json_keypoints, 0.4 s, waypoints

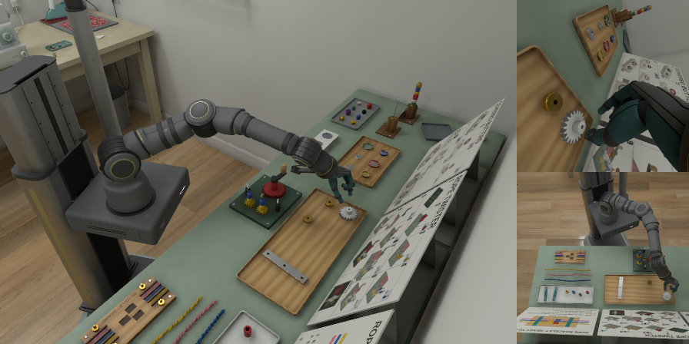R 697 103 68, 38 -26 -89, 56 83 0, 18, tips 12 18 105, 13 60 106, 5 36 62. Base. Camera 629 -724 826, -17 74 -65, 97 23 0
{"arm": {"points": [651.7, 134.0, 174.8, 686.5, 87.4, 68.1, 707.8, 118.6, 68.1], "thumb": [12.4, 18.0, 104.9], "index": [12.8, 60.3, 105.9], "middle": [5.3, 36.3, 62.4]}, "base": [0.0, 0.0, 0.000]}

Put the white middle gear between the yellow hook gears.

{"arm": {"points": [667.5, 123.2, 133.7, 702.4, 76.8, 27.0, 723.7, 107.9, 27.1], "thumb": [12.2, 17.8, 104.9], "index": [12.7, 60.4, 105.9], "middle": [5.2, 36.3, 62.4]}, "base": [0.1, -0.1, 0.000]}
